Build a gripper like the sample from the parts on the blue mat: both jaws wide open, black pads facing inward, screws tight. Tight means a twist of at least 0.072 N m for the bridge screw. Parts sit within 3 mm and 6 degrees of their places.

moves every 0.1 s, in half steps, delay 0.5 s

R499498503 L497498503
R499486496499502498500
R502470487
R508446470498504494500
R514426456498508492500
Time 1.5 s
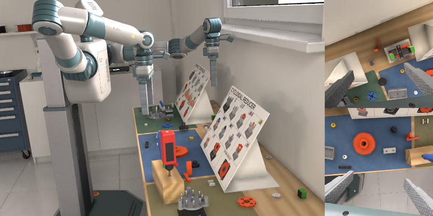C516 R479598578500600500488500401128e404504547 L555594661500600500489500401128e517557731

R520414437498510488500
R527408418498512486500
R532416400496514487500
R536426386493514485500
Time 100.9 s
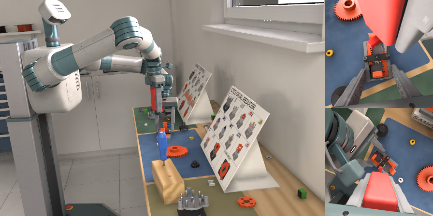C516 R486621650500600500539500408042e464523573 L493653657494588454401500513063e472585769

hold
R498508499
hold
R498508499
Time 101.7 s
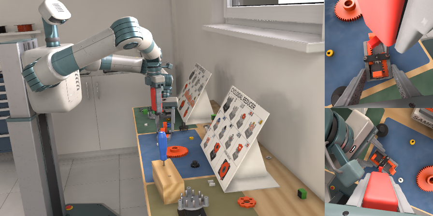C516 R486621650500600500539500408042e464523574 L493653657494588454401500513063e472585769

hold
R498508499
hold
hold
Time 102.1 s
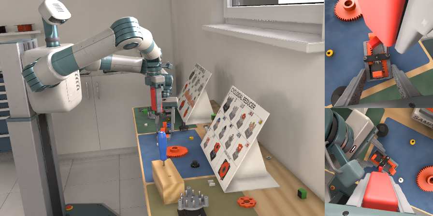C516 R486621650500600500539500408042e464523574 L493653657494588454401500513063e472585769

hold
hold
hold
hold
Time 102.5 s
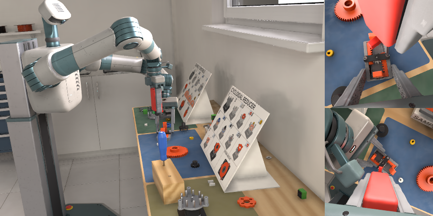C516 R486622650500600500539500408042e464523574 L493653657494588454401500513063e472585769

R498508499
hold
hold
R498508499500500500500
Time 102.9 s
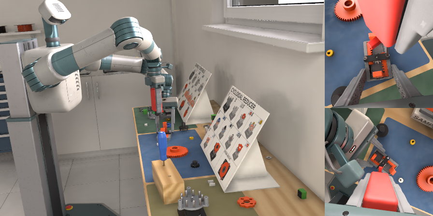C516 R486622650500600500539500408042e464523574 L493653657494588454401500513063e472585769

hold
hold
hold
hold
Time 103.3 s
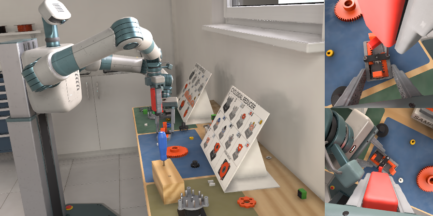C516 R486622650500600500539500408042e464523574 L493653657494588454401500513063e472585769

L498498499500498500500
hold
hold
R499504498500502500500
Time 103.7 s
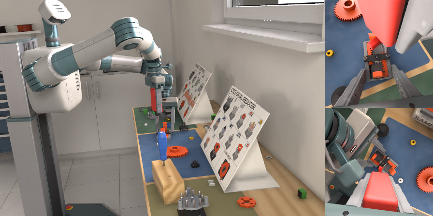C516 R486622650500600500541500409042e464523574 L493653657494588453401500514063e472585769

R499498496500498500500
R499496496500496500500
R498490499
R498482499499498498500 L500498500
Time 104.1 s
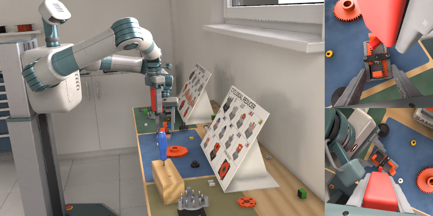C516 R485622650500600500541500409042e464523574 L493653657493588454401500515063e472585769

R500472500
R518474497500502500500
R538486493500504500500 L498498499
R556496492500506500500e508516506
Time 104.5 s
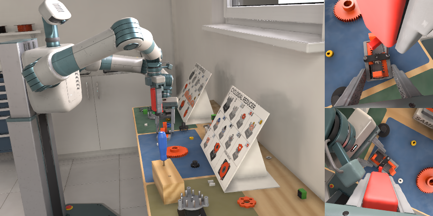C516 R486622650499600500542500409042e464524573 L493653657494588454401500514063e472585769

R564500492e509516510
R552502493499504498500e509516510
R534504494e508516506
R515506496e506512505
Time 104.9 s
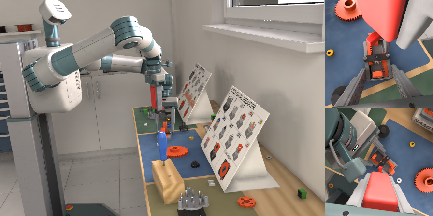C516 R486619650500600500543500410042e464522573 L493653657494588453401500513063e472585769

R506508498e505512503
R500510500e505512503
R498512499e505512503
Re505510503
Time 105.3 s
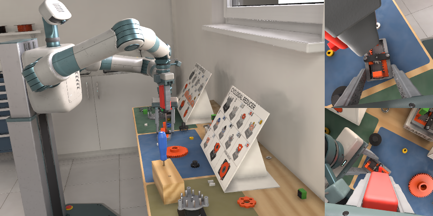C516 R497619648500600500540500408042e465525574 L493653657494588454401500513063e472585769

hold
hold
hold
hold
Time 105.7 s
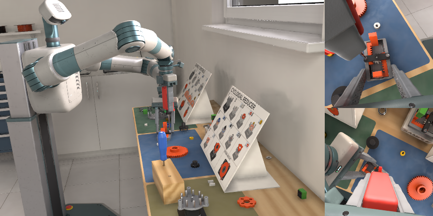C516 R499621648500600500540500408042e466526575 L493653657494588454401500513063e472585769

hold
hold
hold
hold
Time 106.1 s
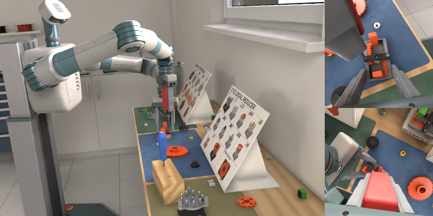C516 R499621648500600500540500408042e466526575 L493653657494588454401500513063e472585769

hold
R498508499
hold
hold
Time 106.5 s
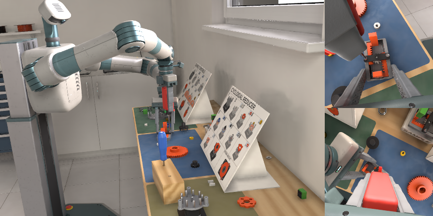C516 R499621648500600500540500408042e466526575 L493653657494588454401500513063e472585769

hold
hold
hold
R497508497
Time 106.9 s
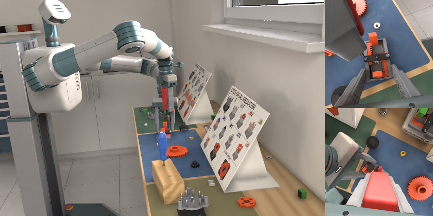C516 R499621648500600500540500408042e466526575 L493653657494588454401500513063e472585769

hold
hold
hold
hold
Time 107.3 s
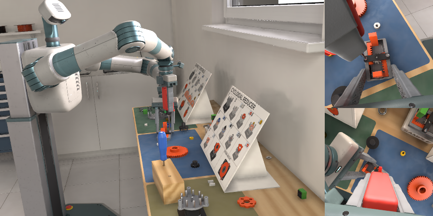C516 R499621648500600500540500408042e466526575 L493653657494588454401500513063e472585769

hold
R498508499
hold
hold
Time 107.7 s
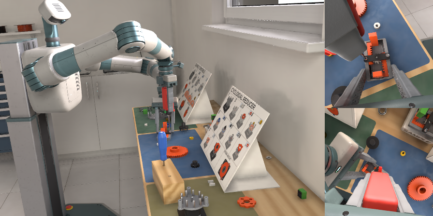C516 R499621648500600500540500408042e466526575 L493653657494588454401500513063e472585769

hold
hold
hold
hold
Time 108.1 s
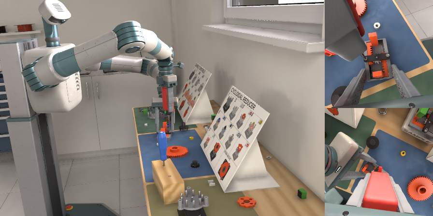C516 R499621648500600500540500408042e466527575 L493653657494588454401500513063e472585769

hold
hold
hold
R497508497
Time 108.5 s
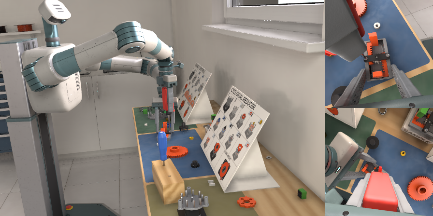C516 R499621648500600500540500408042e466527575 L493653657494588454401500513063e472585769

hold
hold
hold
hold
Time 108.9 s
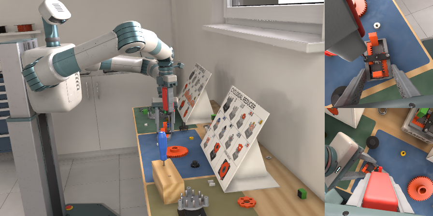C516 R499621648500600500540500408042e466527575 L493653657494588454401500513063e472585769

hold
R498506499
R498506499500502500500
hold
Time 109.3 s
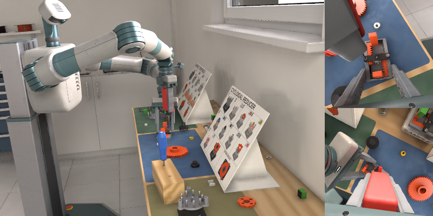C516 R499622648500600500540500408042e466527575 L493653657494588454401500513063e472585769

hold
hold
hold
hold
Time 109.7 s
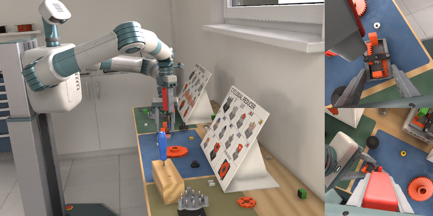C516 R499622648500600500540500408042e466527575 L493653657494588454401500513063e472585769

hold
R498508499
hold
hold
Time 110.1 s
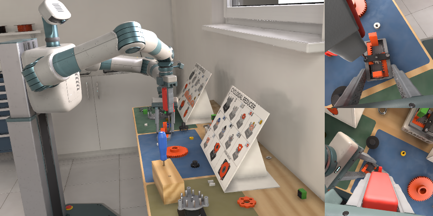C516 R499622648500600500540500408042e466527575 L493653657494588454401500513063e472585769

hold
hold
hold
R498502499500500500500
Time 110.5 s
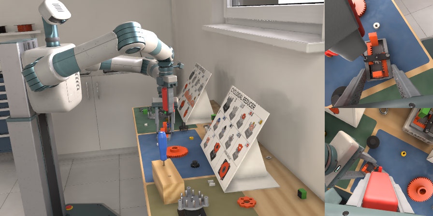C516 R499622648500600500541500409042e466527575 L493653657493588454401500514063e472585769

R498498499500498500500
R498494499502496499500
R498490499502496499500
R498480499
R498472499
R498474499
